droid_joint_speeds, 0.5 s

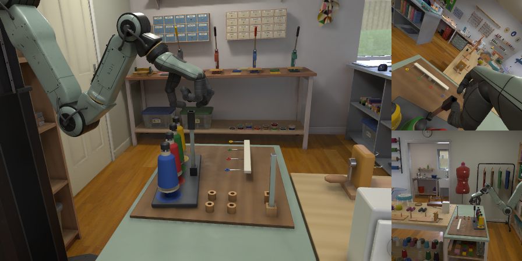R joints 2 17 127 7 -105 -7, 597 30 1092, 5 0 -100, 98 17 5, 14, tips 22 33 128, 23 79 131, 8 52 89, -14 48 80. Torso joints 722. Camera 846 -699 1282, -30 90 -31, 95 30 -4

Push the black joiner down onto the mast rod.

[0.00, 0.03, -0.05, 0.00, -0.06, 0.01, 0.97, 0.000, 0.008, -0.002, 0.001, -0.015, 0.000, 0.000, 0.000, 0.000, 0.000, 0.000, 0.000, 0.000]
